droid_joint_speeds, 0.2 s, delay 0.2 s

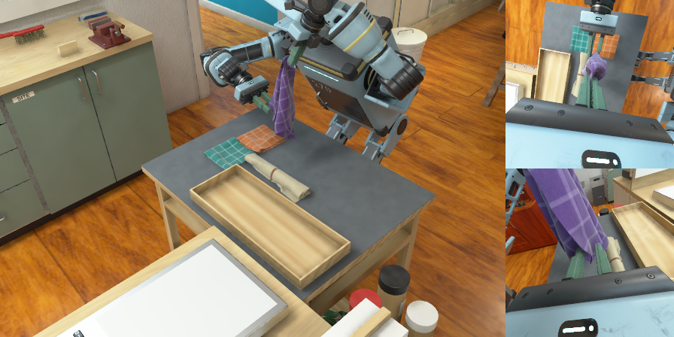R joints 116 29 -68 104 113 -41 -24, 496 75 1048, 0 95 -31, 100 0 0, 21. L joints 157 35 -68 83 -61 107 -29, 471 156 1234, 18 -37 -91, -98 1 -20, 3. Torso joints 308. Base. Camera 1408 1125 1890, -48 -62 -62, -76 65 -6

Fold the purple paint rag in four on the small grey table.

[0.00, 0.00, 0.00, 0.00, 0.00, 0.00, 0.00, 0.87, 0.00, 0.00, 0.00, 0.00, 0.00, 0.00, 0.00, 0.96, 0.000, 0.000, 0.000, 0.00]
